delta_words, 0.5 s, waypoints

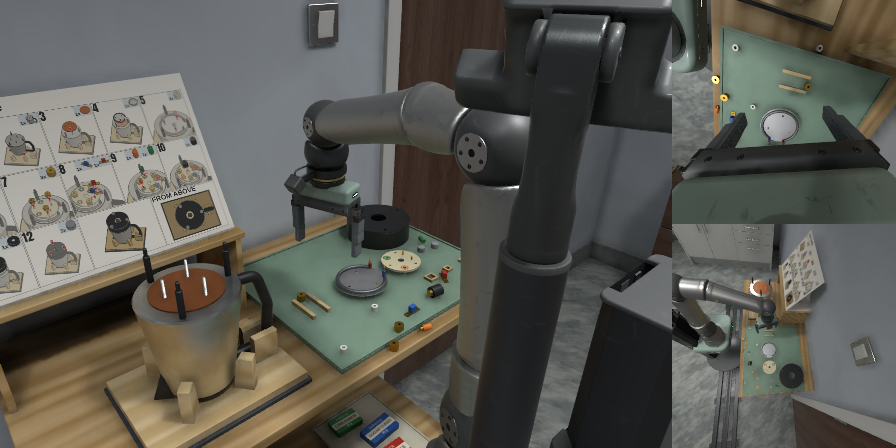R -18 464 847, 0 100 1, -86 -1 50, 110. Base. Camera 620, 0 45 89, 100 0 0

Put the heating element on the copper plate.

R right 56 down 92 away 67 cw 11
